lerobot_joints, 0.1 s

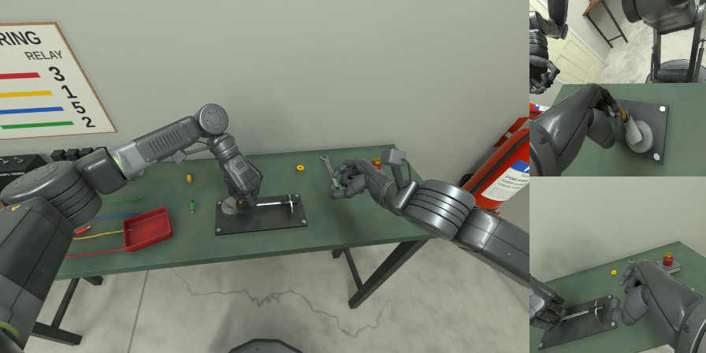R joints 37 59 -43 133 -147 56 -75, 451 -139 1007, 26 72 -64, 94 -34 0, 15, tips 17 26 106, 17 68 108, 6 44 74, -10 40 66, -22 39 60. L joints 75 26 -76 76 111 -88 -83, 449 71 923, 0 0 -100, 66 75 0, 1, tips 19 -35 106, 19 -58 107, 7 -43 68, -10 -40 60, -21 -39 55. Torso joints 313. Head 2 45. Camera 88 1 1405, 69 2 -72, 3 -100 0
{"right_j1.pos": 37.2, "right_j2.pos": 59.4, "right_j3.pos": -43.2, "right_j4.pos": 132.9, "right_j5.pos": -146.7, "right_j6.pos": 55.9, "right_j7.pos": -75.1, "right_grip.pos": 16, "right_thumb_x.pos": 17.3, "right_thumb_y.pos": 25.7, "right_thumb_z.pos": 106.2, "right_index_x.pos": 17.1, "right_index_y.pos": 68.0, "right_index_z.pos": 107.7, "right_middle_x.pos": 6.2, "right_middle_y.pos": 43.6, "right_middle_z.pos": 74.0, "right_ring_x.pos": -9.9, "right_ring_y.pos": 40.3, "right_ring_z.pos": 66.0, "right_little_x.pos": -21.6, "right_little_y.pos": 39.2, "right_little_z.pos": 59.9, "left_j1.pos": 75.0, "left_j2.pos": 26.3, "left_j3.pos": -76.0, "left_j4.pos": 75.9, "left_j5.pos": 110.9, "left_j6.pos": -88.2, "left_j7.pos": -83.3, "left_grip.pos": 1, "left_thumb_x.pos": 19.0, "left_thumb_y.pos": -34.6, "left_thumb_z.pos": 106.4, "left_index_x.pos": 18.7, "left_index_y.pos": -58.1, "left_index_z.pos": 107.4, "left_middle_x.pos": 6.6, "left_middle_y.pos": -43.3, "left_middle_z.pos": 67.8, "left_ring_x.pos": -9.5, "left_ring_y.pos": -40.1, "left_ring_z.pos": 60.4, "left_little_x.pos": -20.5, "left_little_y.pos": -39.2, "left_little_z.pos": 54.5, "t1.pos": 312.6, "pan.pos": 1.8, "tilt.pos": 44.6}

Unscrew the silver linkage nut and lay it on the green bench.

{"right_j1.pos": 37.1, "right_j2.pos": 59.5, "right_j3.pos": -43.2, "right_j4.pos": 132.9, "right_j5.pos": -146.7, "right_j6.pos": 55.9, "right_j7.pos": -75.1, "right_grip.pos": 16, "right_thumb_x.pos": 17.3, "right_thumb_y.pos": 25.3, "right_thumb_z.pos": 106.2, "right_index_x.pos": 16.8, "right_index_y.pos": 68.1, "right_index_z.pos": 107.7, "right_middle_x.pos": 6.0, "right_middle_y.pos": 43.7, "right_middle_z.pos": 73.3, "right_ring_x.pos": -10.0, "right_ring_y.pos": 40.3, "right_ring_z.pos": 66.1, "right_little_x.pos": -21.4, "right_little_y.pos": 39.3, "right_little_z.pos": 60.0, "left_j1.pos": 72.2, "left_j2.pos": 35.1, "left_j3.pos": -74.5, "left_j4.pos": 89.0, "left_j5.pos": 104.4, "left_j6.pos": -71.6, "left_j7.pos": -56.3, "left_grip.pos": 0, "left_thumb_x.pos": 20.0, "left_thumb_y.pos": -53.6, "left_thumb_z.pos": 94.4, "left_index_x.pos": 22.7, "left_index_y.pos": -41.1, "left_index_z.pos": 96.4, "left_middle_x.pos": 6.6, "left_middle_y.pos": -43.3, "left_middle_z.pos": 65.6, "left_ring_x.pos": -9.6, "left_ring_y.pos": -40.2, "left_ring_z.pos": 58.0, "left_little_x.pos": -20.6, "left_little_y.pos": -39.2, "left_little_z.pos": 53.0, "t1.pos": 312.6, "pan.pos": 1.7, "tilt.pos": 44.6}
